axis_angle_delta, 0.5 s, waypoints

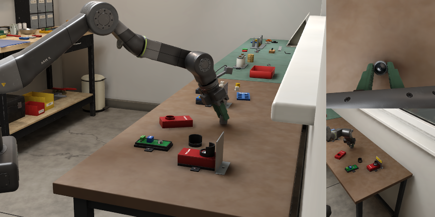R 883 40 885, 47 5 -88, 12 -99 0, 26. Base. Camera 187 -1327 1341, 31 91 -27, 95 -32 1

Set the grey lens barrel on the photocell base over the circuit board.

position: -6.8 -3.6 5.9; rotation: 0.05 0.04 1.00 5.9; gripper: 2.1
base: 0.0 0.0 0.0
